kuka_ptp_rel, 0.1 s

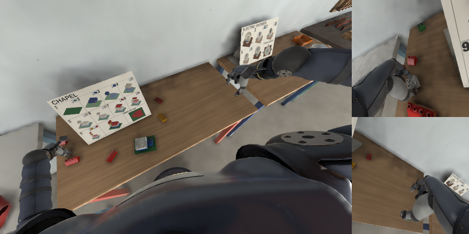R joints 33 107 -42 136 67 -46 50, 398 -372 317, 0 0 -100, 100 0 0, 39, tips 15 10 125, 15 84 126, 6 43 74, -10 41 66, -21 39 60. L joints -5 32 14 87 14 -56 31, 454 541 20, 0 1 -100, -78 -63 -1, 14, tips 15 -27 124, 15 -68 125, 7 -43 70, -10 -40 62, -21 -39 56. Torso joints 812. Base. Head -17 60. Camera 114 -20 706, 48 -15 -87, -29 -96 0

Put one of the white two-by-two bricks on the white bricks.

R: GRIP(38.7)
L: GRIP(0.5)
L: SET_middle({middle_x 0.0, middle_y -0.1, middle_z -1.8})
L: SET_ring({ring_x 0.1, ring_y 0.1, ring_z -1.8})
L: SET_little({little_x -0.3, little_y -0.2, little_z -0.9})
